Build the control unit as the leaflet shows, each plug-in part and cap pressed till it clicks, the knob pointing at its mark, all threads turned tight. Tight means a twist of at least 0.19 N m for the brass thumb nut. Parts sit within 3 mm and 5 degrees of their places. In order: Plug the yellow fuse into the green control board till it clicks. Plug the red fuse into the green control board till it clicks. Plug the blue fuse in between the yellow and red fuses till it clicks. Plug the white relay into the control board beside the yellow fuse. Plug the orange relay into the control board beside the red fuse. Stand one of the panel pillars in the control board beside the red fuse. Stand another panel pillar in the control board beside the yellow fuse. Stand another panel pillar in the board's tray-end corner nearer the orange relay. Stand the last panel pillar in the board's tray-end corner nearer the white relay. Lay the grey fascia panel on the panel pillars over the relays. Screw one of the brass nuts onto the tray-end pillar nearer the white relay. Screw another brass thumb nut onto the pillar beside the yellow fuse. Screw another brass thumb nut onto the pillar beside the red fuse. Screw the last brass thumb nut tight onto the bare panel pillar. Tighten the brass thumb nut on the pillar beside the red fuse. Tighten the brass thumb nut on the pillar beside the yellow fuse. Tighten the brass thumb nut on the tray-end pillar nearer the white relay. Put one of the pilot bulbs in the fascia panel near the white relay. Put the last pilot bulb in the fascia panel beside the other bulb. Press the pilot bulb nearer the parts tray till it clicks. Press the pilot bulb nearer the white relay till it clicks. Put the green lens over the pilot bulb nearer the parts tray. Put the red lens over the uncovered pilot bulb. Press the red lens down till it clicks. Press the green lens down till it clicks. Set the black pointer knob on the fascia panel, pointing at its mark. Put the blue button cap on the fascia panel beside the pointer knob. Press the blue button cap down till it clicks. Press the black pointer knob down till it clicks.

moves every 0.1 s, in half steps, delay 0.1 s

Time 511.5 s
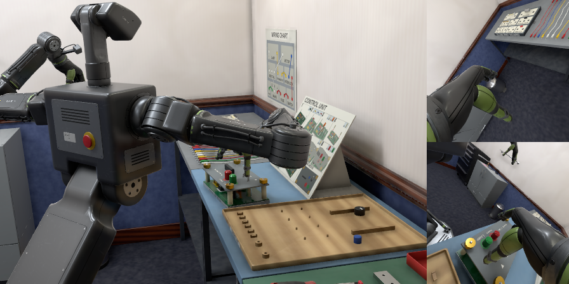C514 R511609617470594516431466564096t515488623i524606624m507606625r490540566l479539560e541572522 L367562712500600500469500405096t515512623i521394624m504394625r487393622l472396602e311561654

R517472494496512499500t500516501i500487501m500487500
R530480488490522500500t500513500i500486500m500487500
R541494484488530500500t500512500i500489500m500487500
R545506483488534500500t500513500i500489500m500488500
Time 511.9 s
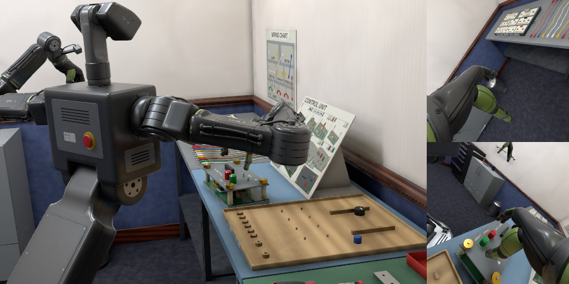C514 R514604616471594516437469571076t515503624i524593626m507595625r490540566l479539560e540569519 L367562712500600500469500405096t515512623i521394624m504394625r487393622l472396602e311561654

R547512483488536500500t500514500i500487500m500488500
R547512483488536500500t500506500i500488500m500488500
R547510483488536500500t500503500i500495500m500495500
R547510483488536500500t500502500i500497500m500495500
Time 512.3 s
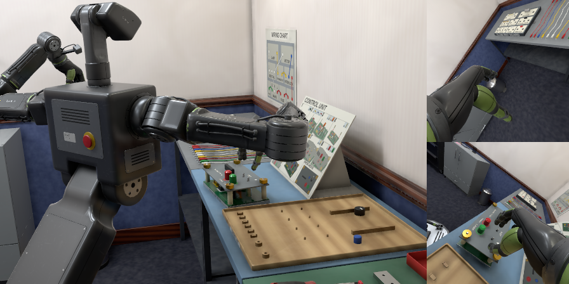C514 R524606613474596514458475587048t515516624i524578625m507580625r490540566l479539560e537565512 L367562712500600500469500405096t515512623i521394624m504394625r487393622l472396602e311561654

R547512483488536500500
R547512483488536498500i500497500r500500499l500500499
R549510483488536498500i500499500
R549510483488536498500t500505500i500497500m500498500
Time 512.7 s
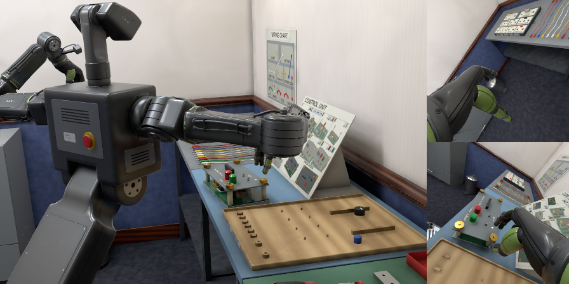C514 R534609609477597512483484597042t515518624i524575625m507575625r490540566l479539560e535561507 L367562712500600500469500405096t515512623i521394624m504394625r487393622l472396602e311561654

R547512485490536499500t500501500i500501500m500500501l501500500
R547512485490536499500i500501500r500500501
R547512483490536499500m500501500
R549510483490536497500t500499500
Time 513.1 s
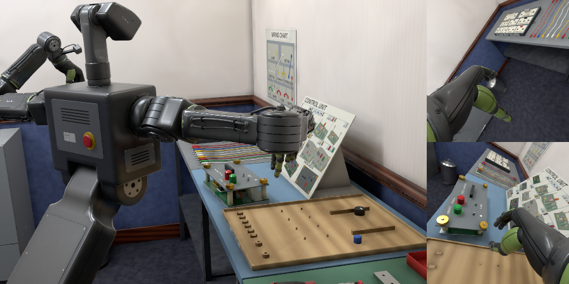C514 R545611605480598510510491599040t515520624i524574625m507575626r490540566l479539559e533558504 L367562712500600500469500405096t515512623i521394624m504394625r487393622l472396602e311561654

R547510483490536497500
R547510483490536497500
R547510483490538497500
R547510485492538497500
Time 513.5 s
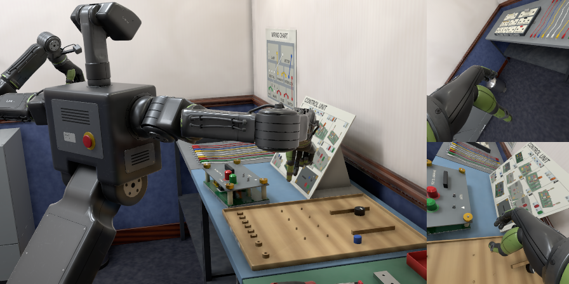C514 R555614601485598509536498593041t515519624i524575625m507575625r490540566l479539559e532557503 L367562712500600500469500405096t515512623i521394624m504394625r487393622l472396602e311561654

R547512485492538497500
R547512483492536497500
R549510483492536497500
R547510485492538497500
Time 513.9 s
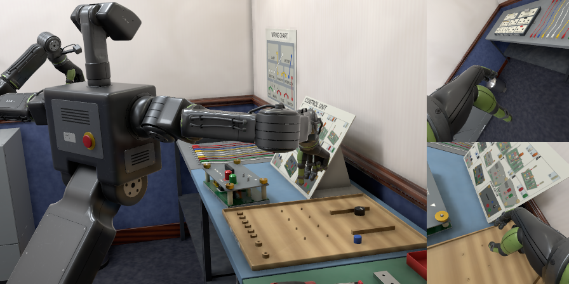C514 R565616598488599507560502580041t515519624i524575625m507575625r490540566l479539559e532557503 L367562712500600500469500405096t515512623i521394624m504394625r487393622l472396602e311561654

R547510485492538497500
R547510483495538495500
R547510483495536495500
R547512483495536495500
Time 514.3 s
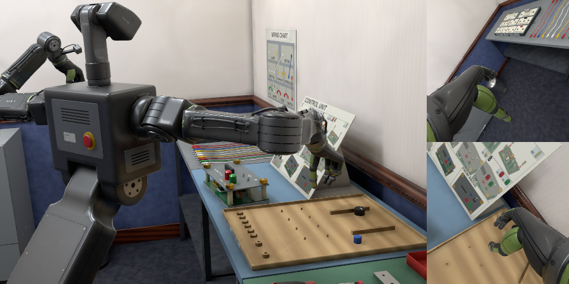C514 R576619594492600505580504560041t515519624i524575625m507575625r490540566l479539559e534560505 L367562712500600500469500405096t515512623i521394624m504394625r487393622l472396602e311561654

R547510485495538495500
R547510485495538495500
R547510485495536495500e515512522
R547510485495536495500
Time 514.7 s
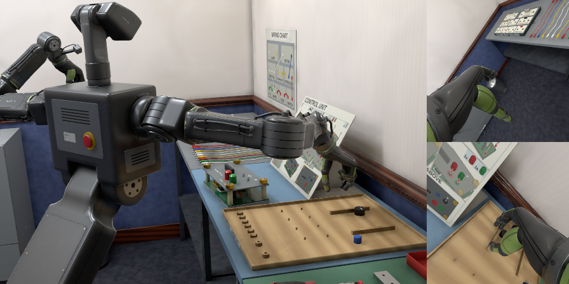C514 R585621591495600503592503538041t515519624i524575625m507575625r490540566l479539559e536563509 L367562712500600500469500405096t515512623i521394624m504394625r487393622l472396602e311561654

R547510485495538493500
R543514482495536495500
R530516488499524496500
R517518494498512498500
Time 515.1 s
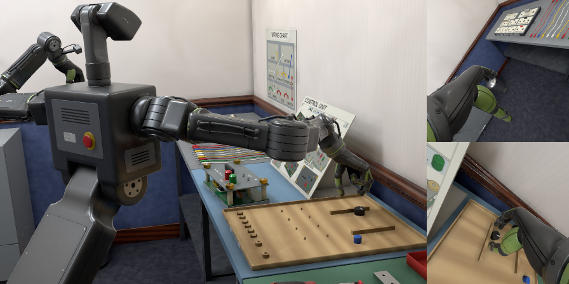C514 R596624586499600500600501508041t515519624i524575625m507575625r490540566l479539559e539566515 L367562712500600500469500405096t515512623i521394624m504394625r487393622l472396602e311561654

R507514497498506498500
hold
R498500500
hold
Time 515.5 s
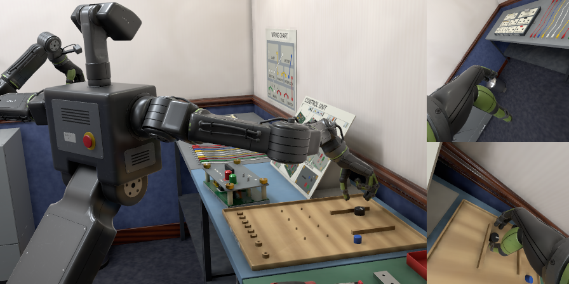C514 R599627586500600500600500502041t515519624i524575625m507575625r490540566l479539559e539568517 L367562712500600500469500405096t515512623i521394624m504394625r487393622l472396602e311561654

hold
hold
R503500492
R506504487500502502500
R509510481500506502500
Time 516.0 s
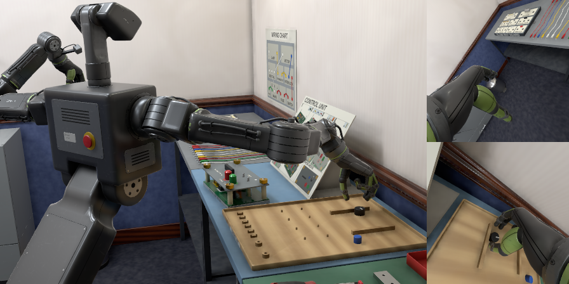C514 R599627585501600500600499502041t515519624i524575625m507575625r490540566l479539559e539568516 L367562712500600500469500405096t515512623i521394624m504394625r487393622l472396602e311561654

R509518483
R504524488
R501526496
R500522500
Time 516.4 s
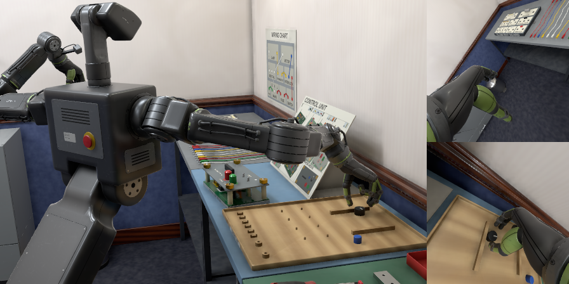C514 R600631582500600500600500499041t515519624i524575625m507575625r490540566l479539559e539568515 L367562712500600500469500405096t515512623i521394624m504394625r487393622l472396602e311561654

R500516502
R500508500
R500502500500502500500
hold
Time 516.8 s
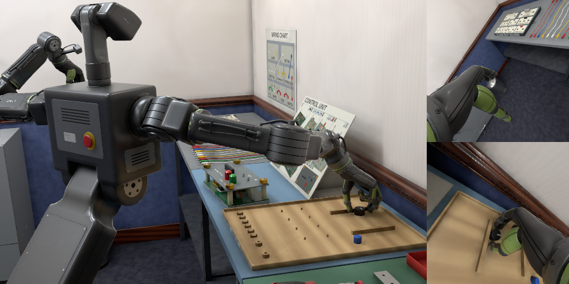C514 R600635582499600500600501499041t515519624i524575625m507575625r490540566l479539559e539569516 L367562712500600500469500405096t515512623i521394624m504394625r487393622l472396602e311561654

Rt500505500i500495500m500495500
hold
Rt500505500i500495500m500495500
Rt500504500i500495500m500495500
